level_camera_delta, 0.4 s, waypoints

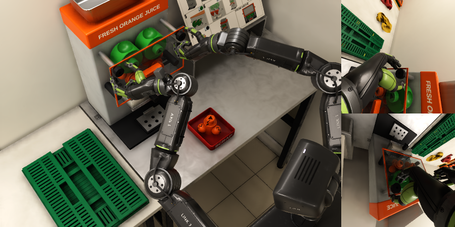R 20 901 996, -63 -1 78, -45 82 -36, 45, tips 15 16 124, 24 77 126, 6 76 125, -10 40 66, -22 39 59. L -177 899 836, -63 0 78, 67 -51 54, 45, tips 15 -17 124, 24 -77 126, 7 -77 125, -10 -40 66, -21 -39 59. Base. Camera 1305, -2 80 60, 100 2 0

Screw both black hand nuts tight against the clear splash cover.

R500499498500500500468t500511500i500489500m500490500r500500499l500500500 L500500499500500500481t500492499i500508499m500507499r500500500l500500499 B500500500
